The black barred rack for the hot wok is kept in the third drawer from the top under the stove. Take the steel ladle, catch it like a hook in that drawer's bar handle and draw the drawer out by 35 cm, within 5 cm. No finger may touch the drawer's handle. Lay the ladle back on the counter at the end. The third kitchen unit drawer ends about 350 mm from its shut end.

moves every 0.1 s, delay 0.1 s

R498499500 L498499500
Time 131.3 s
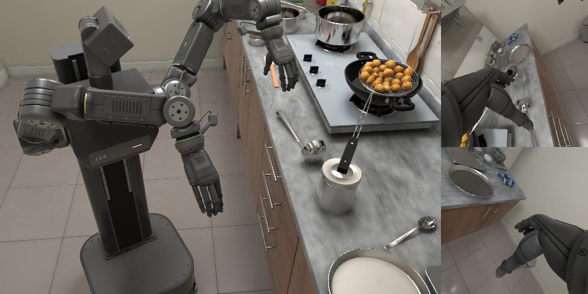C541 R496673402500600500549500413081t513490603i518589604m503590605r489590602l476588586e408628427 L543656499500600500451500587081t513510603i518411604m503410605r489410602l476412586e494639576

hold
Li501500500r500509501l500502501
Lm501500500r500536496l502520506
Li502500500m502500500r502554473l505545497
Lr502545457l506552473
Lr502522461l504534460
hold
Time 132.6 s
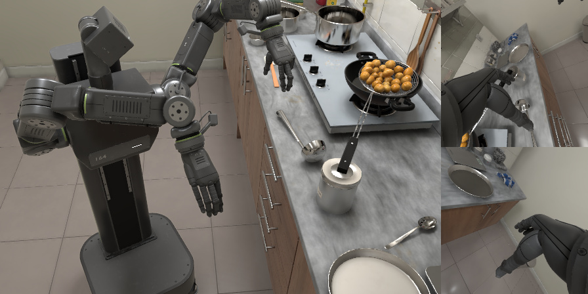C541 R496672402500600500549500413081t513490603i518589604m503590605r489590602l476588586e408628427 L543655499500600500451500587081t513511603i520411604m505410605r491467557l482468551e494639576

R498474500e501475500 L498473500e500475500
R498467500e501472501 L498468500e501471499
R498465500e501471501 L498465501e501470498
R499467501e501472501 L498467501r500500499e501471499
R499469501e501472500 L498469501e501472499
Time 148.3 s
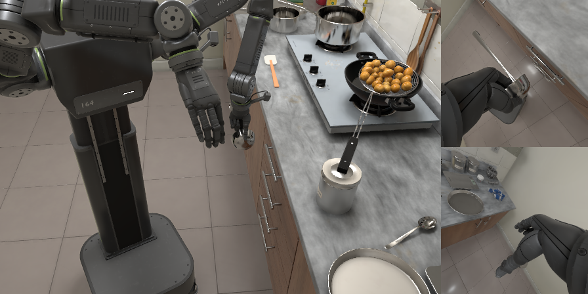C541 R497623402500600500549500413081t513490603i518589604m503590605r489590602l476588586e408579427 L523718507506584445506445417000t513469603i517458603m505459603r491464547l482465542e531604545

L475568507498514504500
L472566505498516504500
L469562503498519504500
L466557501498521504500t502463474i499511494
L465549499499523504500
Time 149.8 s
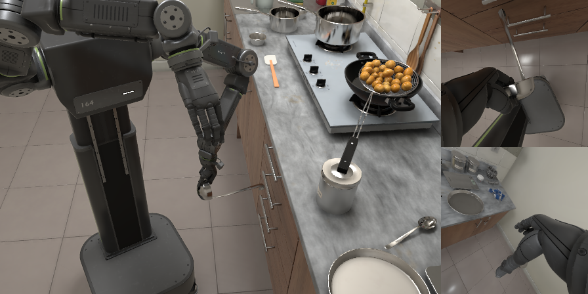C541 R496623402500600500549500413081t513490603i518589604m503590605r489590602l476588586e408579427 L485774506448576462451436441000t506467601i520460602m505456604r491464547l482465542e519674557

L483518494500525503500t512466477i497506497m499522485
L488515494499524502500i497509496
L492513496499524502500
L495510496499524501500t511465477i498511495m499521486
L498508496500525501500
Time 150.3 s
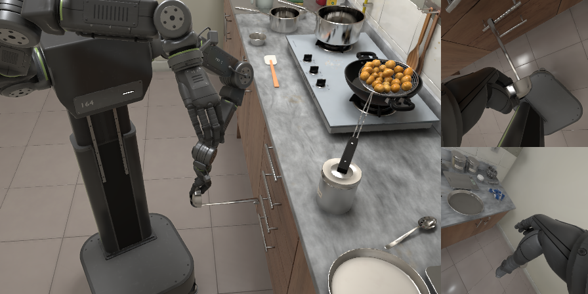C541 R496623402500600500549500413081t513490603i518589604m503590605r489590602l476588586e408579427 L478782504435574482436434461000t508467602i519457603m505456604r491464547l482465542e516682551

L501506496500524501500
L503505497500523501500t511464476i496506497
L504503497499519501500
L503502498499514501500
L502501499500509500500i496510495
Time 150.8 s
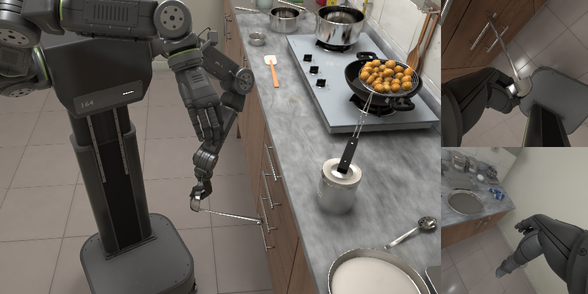C541 R496623402500600500549500413081t513490603i518589604m503590605r489590602l476588586e408579427 L479785503431572503428432483000t510467602i520458603m505456604r491464547l482465542e517684546

L500500500500504500500i496512494
Li497513493
L499499500t510465475i499515492
hold
Li497511494
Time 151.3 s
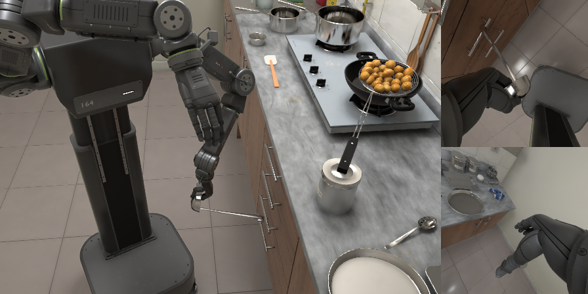C541 R496623402500600500549500413081t513490603i518589604m503590605r489590602l476588586e408579427 L479785503431572508428432489000t511468602i519457603m505457604r491464547l482465542e517684545

Li497510495
hold
Li495507497
L500500501t509464475i496509496
Li497511494
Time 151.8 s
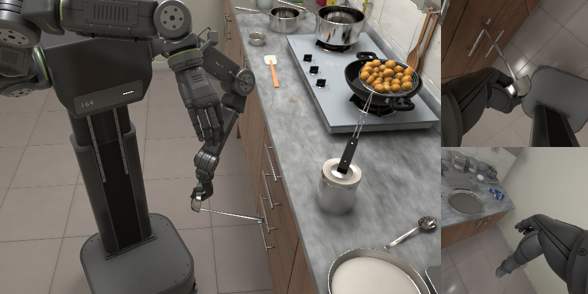C541 R496623402500600500549500413081t513490603i518589604m503590605r489590602l476588586e408579427 L479785503431572508428432489000t512468602i520457603m505457604r491464547l482465542e518684545

Li498513493
L499499500
Li497511495
Li499513493
L502500500500499499500
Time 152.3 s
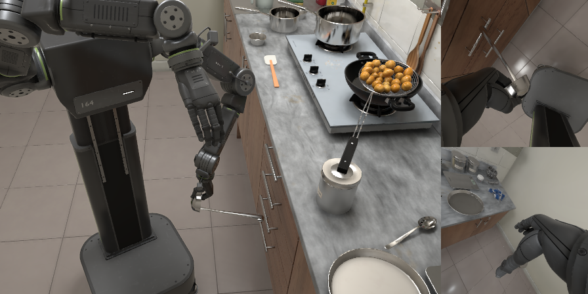C541 R496623402500600500549500413081t513490603i518589604m503590605r489590602l476588586e408579427 L480785503431572508428432489000t512467602i517457603m505457604r491464547l482465542e518684545

L507502500501498499500
L514505501503495498500
L522507501504492497500
L525510502505491497500
L525514501505491497500
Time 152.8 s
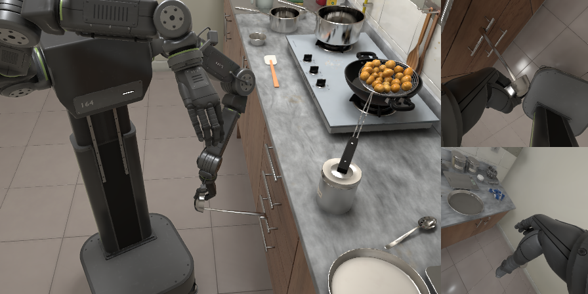C541 R496623402500600500549500413081t513490603i518589604m503590605r489590602l476588586e408579427 L483786503431572507428433484000t512467602i516457603m505457604r491464547l482465542e518684544

L519517501504493497500
L512520501
L505522501
L501523500
L500523500
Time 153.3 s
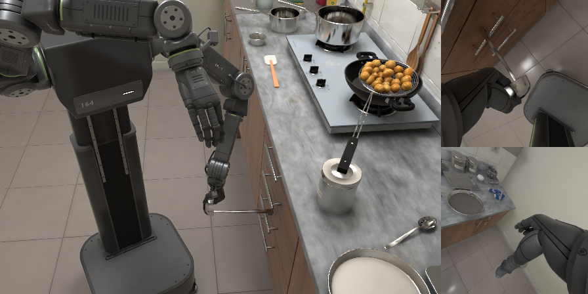C541 R496623402500600500549500413081t513490603i518589604m503590605r489590602l476588586e408579427 L491794504433574504428436474000t512467602i516457603m505457604r491464547l482465542e516687541

L499523500
L496519500
L491512500
L488505500
L484501499
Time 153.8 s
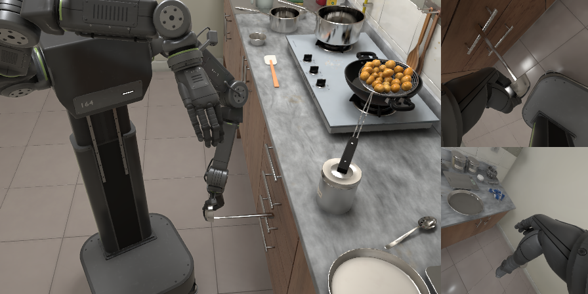C541 R496623402500600500549500413081t513490603i518589604m503590605r489590602l476588586e408579427 L490802503433575504427436474000t512467602i516457603m505457604r491464546l482465542e512692538

L483498498
L483496499500499501500
L483495499t508465476m499521485
L483494499
L480495499
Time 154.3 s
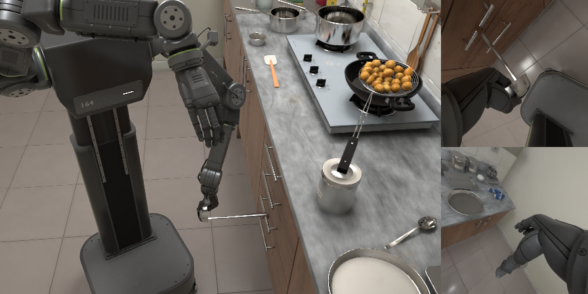C541 R496623402500600500549500413081t513490603i518589604m503590605r489590602l476588586e408579427 L484802503434575504427437474000t512467602i516457603m505457604r491464546l482465542e510694538

L474495498
L464496497
L456497495
L448498494
L442499494
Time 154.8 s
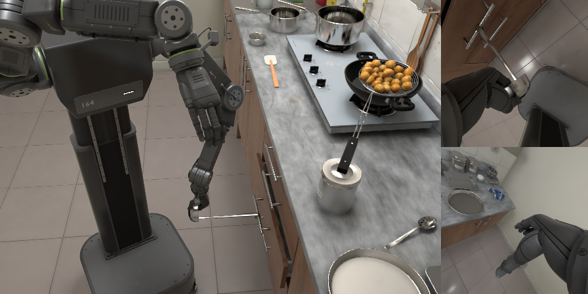C541 R497623402500600500549500413081t513490603i518589604m503590605r489590602l476588586e408579427 L476800502434575504427437474000t511467602i516457603m505457604r491464546l482465542e507696539

L438499494
L436499494
L435499494
L435499493
L435499494
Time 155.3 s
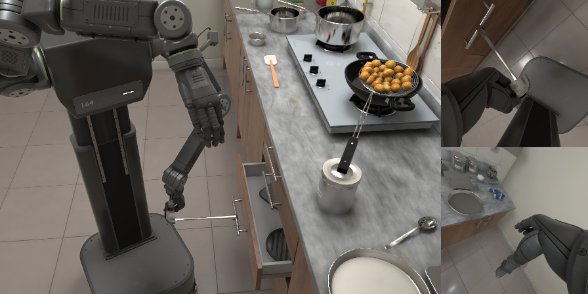C541 R496623402500600500549500413081t513490603i518589604m503590605r489590602l476588586e408579427 L451800500433575504427436474000t511467602i516457603m505457604r491464546l482465542e496702537

L435499494e464515485
L436499494e468514477
L436499493e470512469
L438499493e470510466
L441499494e468508468
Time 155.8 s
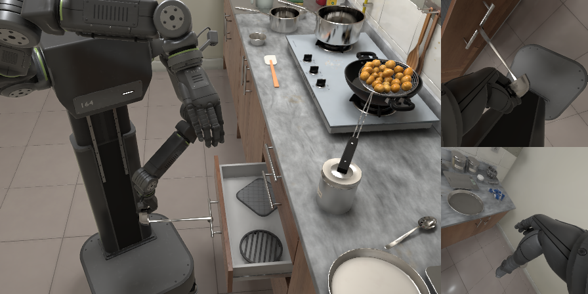C541 R496623402500600500549500413081t513490603i518589604m503590605r489590602l476588586e408579427 L425800497433574504427436474000t511467602i516457603m505457604r491464546l482465542e482708530

L448499495e468506473
L457500496e471504479
L465500497e475502484
L470499498e479501485
L475499498e483500485
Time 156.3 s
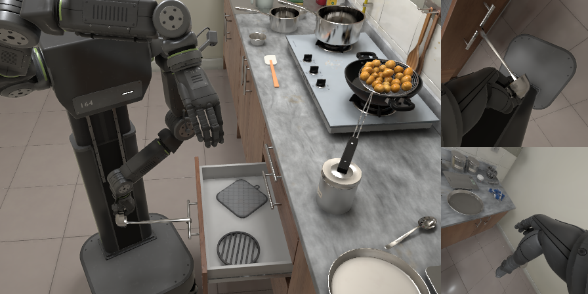C541 R496623402500600500549500413081t513490603i518589604m503590605r489590602l476588586e408579427 L405800495433575504427436474000t511467602i516457603m505457604r491464546l482465542e470711520

L478499498e485500486
L484499498e489500489
L490499499i500514493m499521484
L495500500
hold
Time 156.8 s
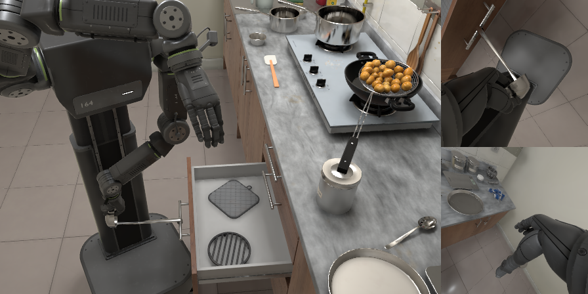C541 R496623402500600500549500413081t513490603i518589604m503590605r489590602l476588586e408579427 L397800494433574504427436474000t511467602i517457603m505457604r491464546l482465542e464711515

Li499512494
hold
Li498510495
Li497505498
hold
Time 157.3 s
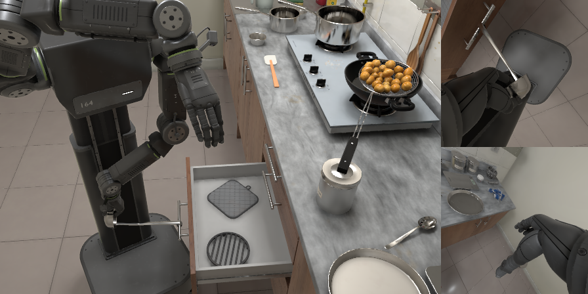C541 R496623402500600500549500413081t513490603i518589604m503590605r489590602l476588586e408579427 L397800495433574504428436474000t512468602i520458603m505457604r491464546l482465542e463711515

L500500501i499513494
hold
Li498512494
Li499513493
hold
Li499511494
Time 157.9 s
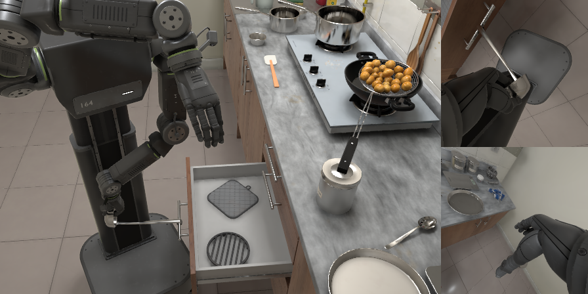C541 R496623402500600500549500413081t513490603i518589604m503590605r489590602l476588586e408579427 L397800495433574504428436474000t512467602i518457603m505457604r491464546l482465542e463711515

L501500501
L505499502500501501500i498508496
L509499504500502501500i497503499e514500498
L513498506500503502500e520500497
L515498508500503502500i497508496e522499497
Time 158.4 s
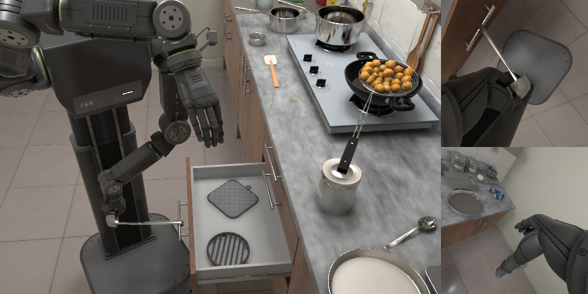C541 R496623402500600500549500413081t513490603i518589604m503590605r489590602l476588586e408579427 L398800495433574504428436474000t512467602i520457603m505457603r491464546l482465542e465711515

L514495507t507466477i497511495m499522484e521498499
L511492506500502502500
L506487504500501501500i498512495
L501481502500501499500i499513494m499521485
L495473501501500497500i499514493e509499492
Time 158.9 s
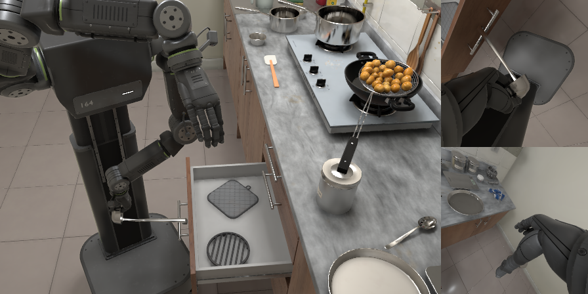C541 R496623402500600500549500413081t513490603i518589604m503590605r489590602l476588586e408579427 L403797498431573507428434477000t511467602i516457603m505457603r491464546l482465542e473710514

L491465499501500494500i500516491e506498480
L488456499501500492500i499514493e504496467
L491450499501499491500i498510496e504493460
L510454500501494492500t508465476i498508496e519489462
L533463501501489494500e538485472
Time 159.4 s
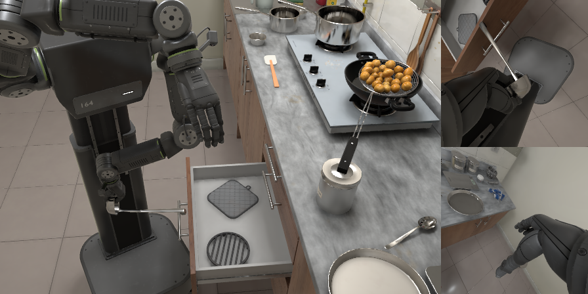C541 R496623402500600500549500413081t513490603i518589604m503590605r489590602l476588586e408579427 L400784497437577507424440476000t512468602i520458603m505457603r491464547l482465542e476709507

L555475502501485497500i498510495e556482490
L567484503501482499500
L572490503500481501500
L573493503500480501500
L573493502499480501500
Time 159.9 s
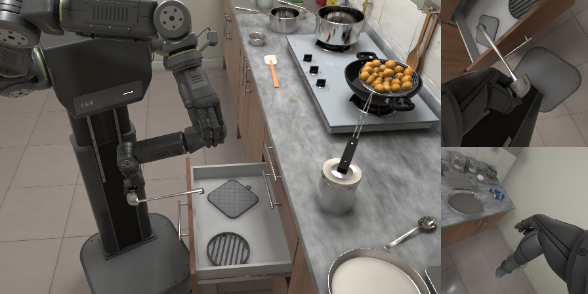C541 R496623402500600500549500413081t513490603i518589604m503590605r489590602l476588586e408579427 L420773497440580496427444461000t512468602i519457603m505457603r491464546l482465542e496702503

L573493502499480501500
L573493502499481501500
L573493502500481501500
L572491502500480501500
L572490501499479500500e536453534
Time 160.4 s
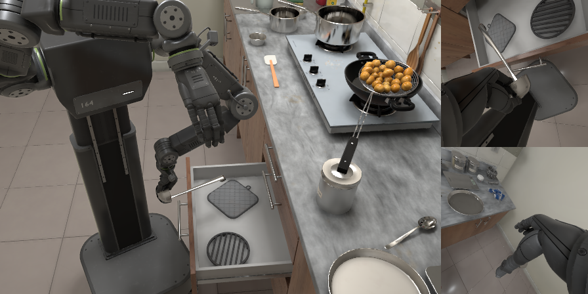C541 R496623402500600500549500413081t513490603i518589604m503590605r489590602l476588586e408579427 L453770497442579477443442442000t512467602i519457603m505457603r491464546l482465542e520688518

L570487500499477499500
L568486499499476498500
L563483497500476498500
L558482496500476497500
L552481495500475497500
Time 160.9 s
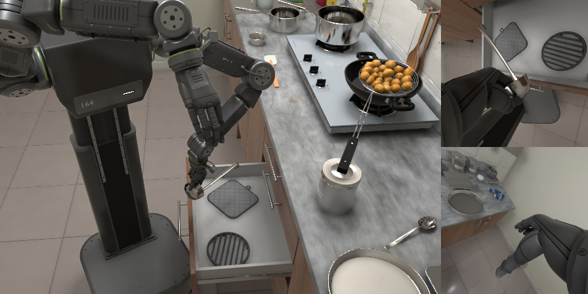C541 R496623402500600500549500413081t513490603i518589604m503590605r489590602l476588586e408579427 L481765496453579460464442427000t512467602i519457603m505457603r491464546l482465542e532669532

L548480494500475496500
L546479494500475496500
L545477494500476495500
L545473493500476495500
L544467492500476495500
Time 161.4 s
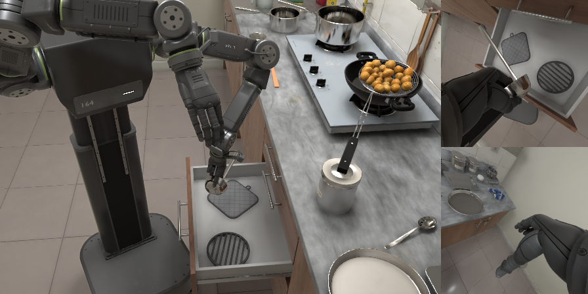C541 R496623402500600500549500413081t513490603i518589604m503590605r489590602l476588586e408579427 L501757493473581447488443419000t512467602i519457603m505457603r491464546l482465542e535657540

L542458492501476495500
L540449491501477495500
L535440491502480495500
L529435491502483496500
L524431492502486496500
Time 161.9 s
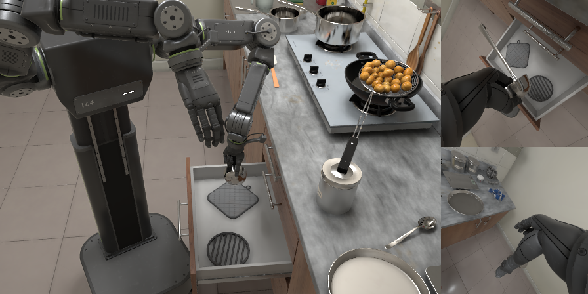C541 R496623402500600500549500413081t513490603i518589604m503590605r489590602l476588586e408579427 L517741490495582443508444418000t512467602i519457603m505457603r491464546l482465542e535645549

L520430492503488496500
L518429492503489496500
L517430492503489497500
L517441494502491497500
L517454495502493498500
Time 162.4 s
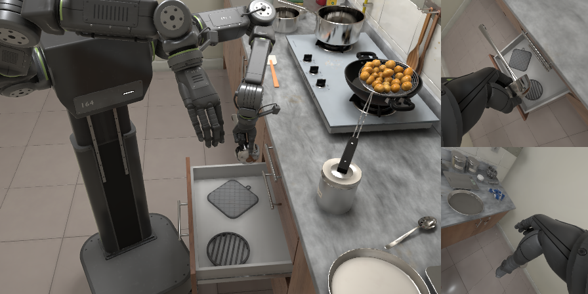C541 R496623402500600500549500413081t513490603i518589604m503590605r489590602l476588586e408579427 L528711486510584447521446419000t512468602i520457603m505457603r491464546l482465542e533634556

L518464497502495498500
Re502501501 L519469497502495499500e500487499
L530471498501495498500e500480496
L545473499501495499500e501475494
L559479499501495499500e503479491
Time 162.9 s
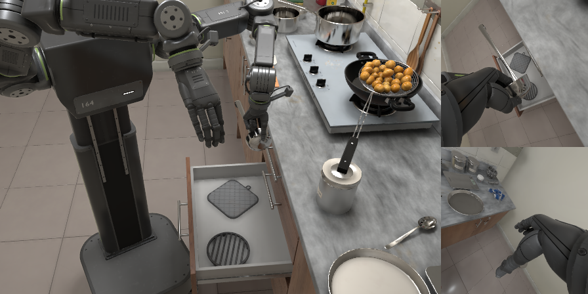C541 R496623402500600500549500413081t513490603i518589604m503590605r489590602l476588586e408579427 L537697485516585450527448419000t512468602i520457603m505457603r491464546l482465542e532630558

L567487500501496499500e506488486
L571494502e508497484
L573499504501498499500e509500482
L570504505500498499500e510494476
L565510505500497499500e511481465
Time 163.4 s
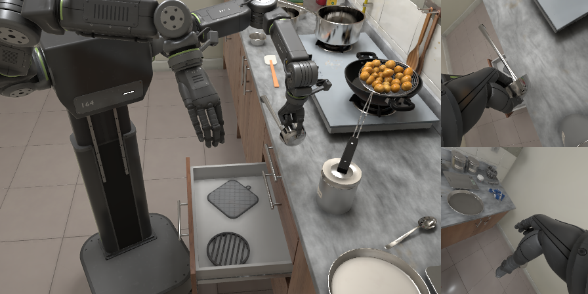C541 R496623402500600500549500413081t513490603i518589604m503590605r489590602l476588586e408578427 L565693485518586452531449420000t512468602i520457603m505457603r491464546l482465542e534624553

L549521503e511480461
L530531501499499498500e510488465
L514536500e507498475
L504534501e506505482
L500527502
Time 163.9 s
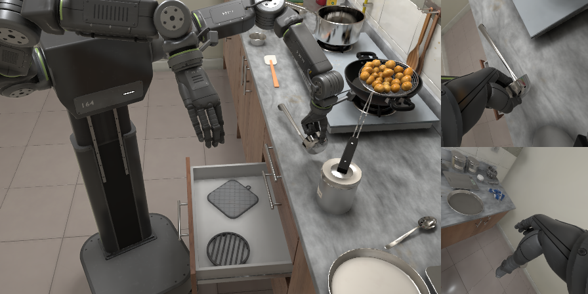C541 R496623402500600500549500413081t513490603i518589604m503590605r489590602l476588586e408578427 L581702486519586452533449421000t512468602i520457603m505457603r491464546l482465542e538619540

L499520502t509465476
L498512501
L498505501
hold
hold
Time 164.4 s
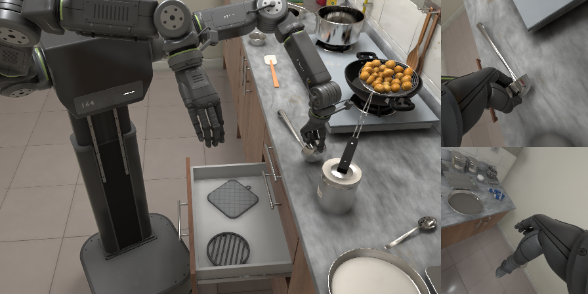C541 R496623402500600500549500413081t513490603i518589604m503590605r489590602l476588586e408578427 L581711486520585452532448421000t513467602i520457603m505457603r491464546l482465542e539621537

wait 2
Lt507468481i498509496m499518488
Lt503486494i499504498m499508495
Lt500501500i500499500m500500501
Lm500499500
Lt501501500i500498500m501499500
Lt501501499i500497500m500498499
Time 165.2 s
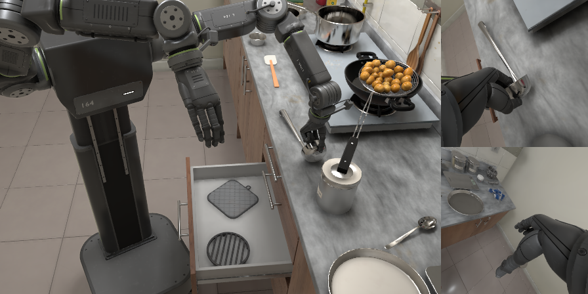C541 R496623402500600500549500413081t513490603i518589604m503590605r489590602l476588586e408578427 L581711486520586452532448421002t512470603i520456603m504456604r491464546l482465542e539621537

Lt501503500i500495501m501495500
L499499501500500499500t501510500i500488501m501486500r500501502l500500502
Lt500510501i500488501m501487501r500502506l500501503
Lt500507501i500491501r501503507l501502505
Lt500503501m500497501r500501509l500501503
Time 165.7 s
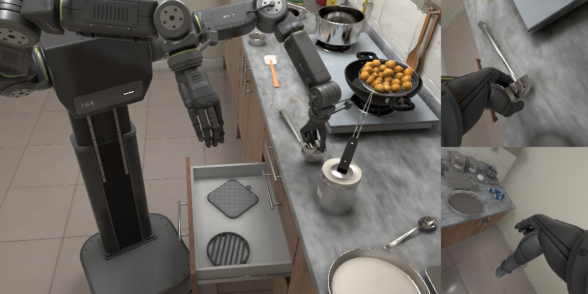C541 R496623402500600500549500413081t513490603i518589604m503590605r489590602l476588586e408578427 L581710486520585452532448421017t513476603i520448604m505446604r491465547l481465543e539621537

Lt500501501i500498501r500500508l501502503
Lr500499508l501501502
Lr500498506l500500501
L499501503r499498505l500500501
Lr499498504l500500502
